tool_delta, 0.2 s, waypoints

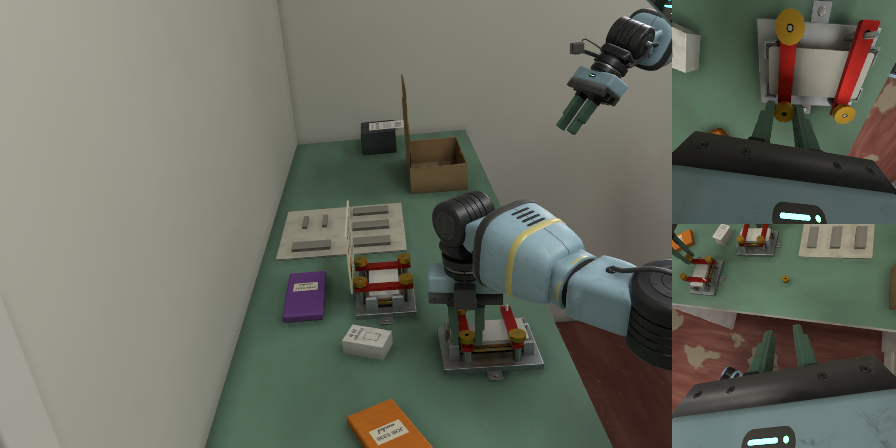R 442 438 1285, -62 76 -19, -30 0 95, 26. L 144 619 840, 0 100 0, 98 0 -21, 26. Base. Camera 1506, -5 43 90, 99 11 0

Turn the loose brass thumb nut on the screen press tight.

R500500500 L501499500500500557495 B500500500
